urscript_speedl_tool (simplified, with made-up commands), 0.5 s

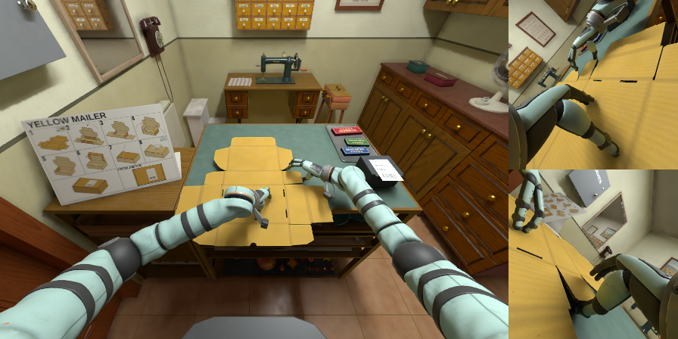R 165 532 520, -49 79 38, -62 -62 48, 53, tips 12 6 104, 18 72 105, 4 72 105. L 31 551 375, 8 99 12, -50 14 -85, 81, tips 13 9 104, 18 -85 105, 3 -90 105. Base. Head 0 40. Camera 565, 0 70 71, 100 0 0

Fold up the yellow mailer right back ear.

right: speedl(in_tool([0.000, 0.000, 0.000, 0.00, 0.00, 0.00]), a=5)
right: rq_move(89)
right: set_thumb([0.003, 0.000, 0.000])
right: set_index([0.000, 0.000, 0.000])
right: set_middle([0.000, 0.000, 0.000])
left: speedl(in_tool([-0.004, -0.002, 0.001, -0.37, -0.01, 0.13]), a=5)
left: rq_move(0)
left: set_thumb([-0.002, 0.001, -0.003])
left: set_index([0.000, 0.000, 0.000])
left: set_middle([0.000, 0.000, 0.000])
set_base([0.000, 0.000, 0.000])
set_head([0.00, 0.00])
